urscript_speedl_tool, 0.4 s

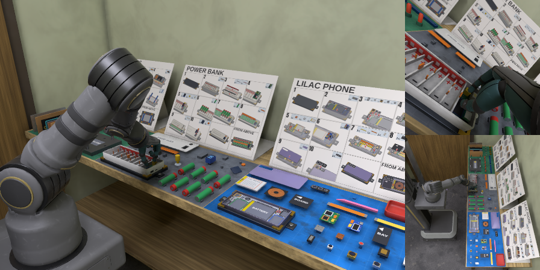R -172 456 935, -6 98 17, 63 -9 77, 11, tips 13 23 105, 13 55 106, 6 37 62. Base. Camera 494, -1 37 93, 100 2 0

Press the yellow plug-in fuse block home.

speedl(in_tool([0.004, 0.003, -0.035, 0.00, 0.00, 0.00]), a=5)
rq_move(221)
set_thumb([0.000, 0.000, 0.000])
set_index([0.000, 0.000, 0.000])
set_middle([0.000, 0.000, 0.000])
set_base([0.000, 0.000, 0.000])
